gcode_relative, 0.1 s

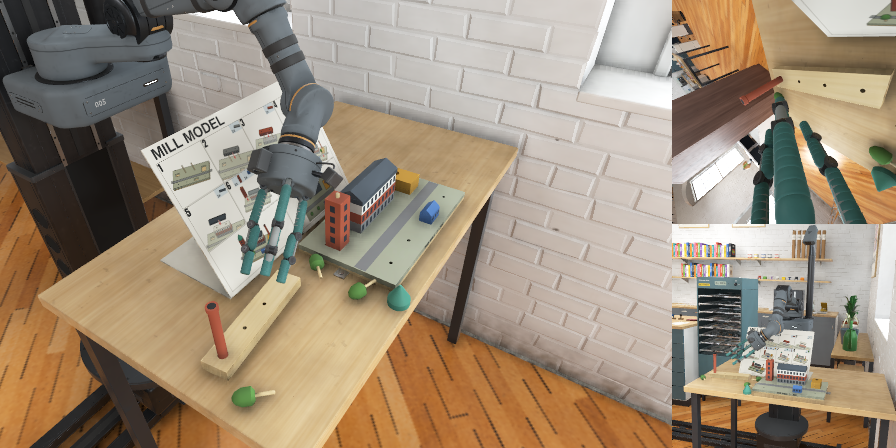R 668 -135 122, 23 -76 -61, -52 43 -74, 53. Base. Camera 1066 -548 650, -43 67 -61, 84 54 0

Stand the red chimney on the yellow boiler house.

G91 G1 X-7.4 Y-13.6 Z-5.1 A-0.6 B1.8 C-1.7 S52.7
